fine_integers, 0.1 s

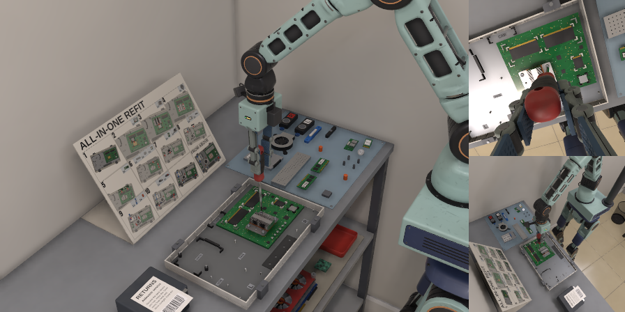R 485 97 193, -1 2 -100, -7 -100 -2, 30. Base. Camera -136 1072 1077, 47 -65 -60, -83 -56 -3
48454,9688,19310,-31197,1162,222,3033,0,0,0

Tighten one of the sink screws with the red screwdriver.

48460,9779,19338,-30590,-6428,290,2130,-1,3,1
